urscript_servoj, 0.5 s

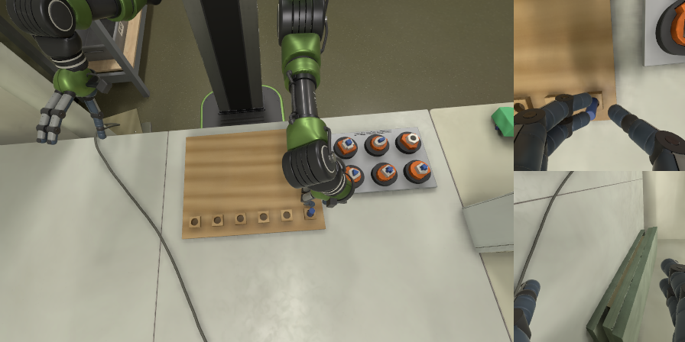R joints 14 -17 139 0 -103 0, 460 -317 255, 82 -21 -53, 51 -13 85, 126, tips 0 -75 146, 12 74 147, -12 74 147. L joints -5 23 72 -36 -90 -99, 618 235 92, -1 -6 -100, 20 98 -6, 18, tips 0 18 145, 12 -17 146, -12 -17 146. Torso joints 645. Base. Camera 771 99 742, -36 -3 -93, 7 100 -6
servoj([0.2485, -0.3007, 2.4187, 0.0020, -1.7977, 0.0045]) # right
rq_move(0) # right
set_thumb([0.000, -0.075, 0.146]) # right
set_index([0.012, 0.074, 0.147]) # right
set_middle([-0.012, 0.074, 0.147]) # right
servoj([-0.0790, 0.4023, 1.2586, -0.6319, -1.5688, -1.7228]) # left
rq_move(219) # left
set_thumb([0.000, 0.018, 0.145]) # left
set_index([0.012, -0.017, 0.146]) # left
set_middle([-0.012, -0.017, 0.146]) # left
set_torso([0.645])
set_base([0.000, 0.000, 0.0000])

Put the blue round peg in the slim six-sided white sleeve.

servoj([0.2494, -0.3012, 2.4191, 0.0029, -1.7971, 0.0034]) # right
servoj([-0.1018, 0.4759, 1.1335, -0.6344, -1.5566, -1.6476]) # left
rq_move(220) # left
set_index([0.012, -0.016, 0.146]) # left
set_base([0.000, 0.000, 0.0002])
